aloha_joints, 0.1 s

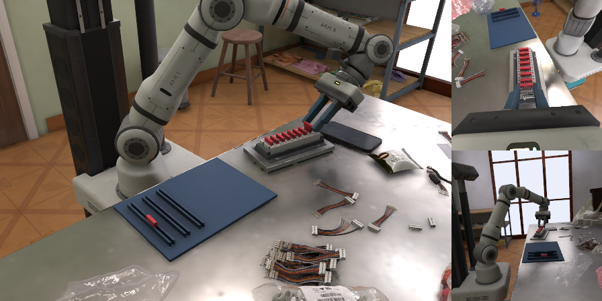R joints -44 27 85 -21 109 -28, 421 249 811, -22 -68 -70, -95 30 0, 27. Torso joints 158. Camera 871 -530 1271, -58 62 -52, 72 69 1
[-0.774, 0.469, 1.477, -0.364, 1.907, -0.487, 0.24, 0.158]

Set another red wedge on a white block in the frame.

[-0.775, 0.471, 1.482, -0.363, 1.900, -0.484, 0.38, 0.158]
